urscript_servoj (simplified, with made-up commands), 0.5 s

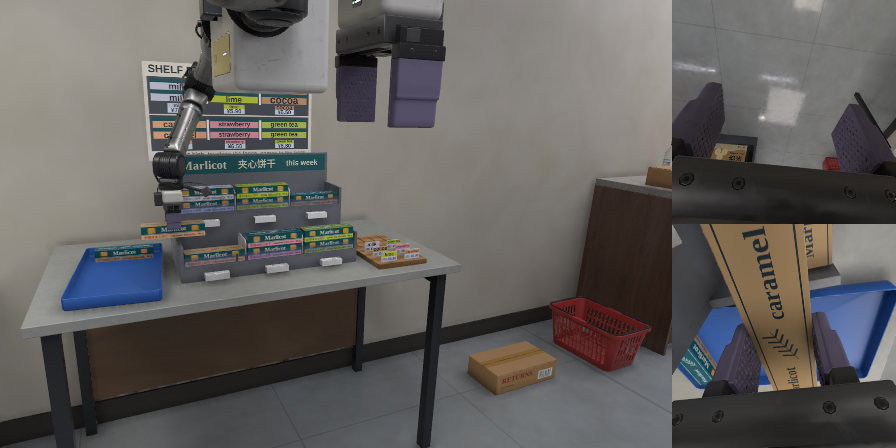R joints 2 76 -68 117 32 -47 60, 181 -405 173, 1 0 -100, -2 100 0, 45. L joints 91 33 91 124 90 88 23, 48 623 525, 0 0 -100, 0 -100 0, 94. Torso joints 627. Base. Camera 245 996 529, -37 -89 -25, -92 38 3
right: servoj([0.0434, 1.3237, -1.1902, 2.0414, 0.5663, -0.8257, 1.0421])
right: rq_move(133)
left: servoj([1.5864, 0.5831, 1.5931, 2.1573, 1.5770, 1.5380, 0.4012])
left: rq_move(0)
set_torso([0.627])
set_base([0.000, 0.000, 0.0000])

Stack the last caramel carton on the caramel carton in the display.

right: servoj([-0.1391, 1.3456, -1.2835, 2.1470, 0.2001, -0.8079, 1.3303])
right: rq_move(150)
left: servoj([1.5874, 0.5824, 1.5903, 2.1573, 1.5751, 1.5395, 0.4019])
set_torso([0.626])
set_base([0.000, 0.000, -0.0003])
